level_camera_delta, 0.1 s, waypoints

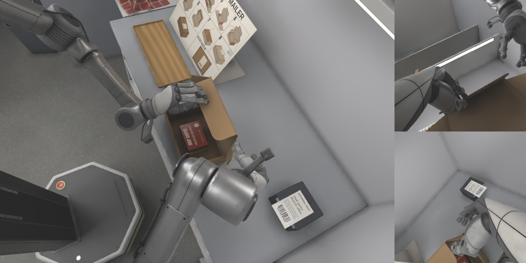R 181 564 203, -1 54 84, 71 60 -38, 48, tips 13 18 134, 25 83 135, 7 83 135, -11 84 132. L 76 607 383, 96 19 20, -19 98 -6, 1, tips 17 -41 134, 26 -57 136, 6 -59 135, -12 -59 133. Base. Camera 1622, 9 90 42, 100 -10 0

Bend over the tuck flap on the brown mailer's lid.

R500500500499499499501t499500500i500500500m500500500 L502496501499500502499t500501500i499500500m500499500r501500500 B500499500
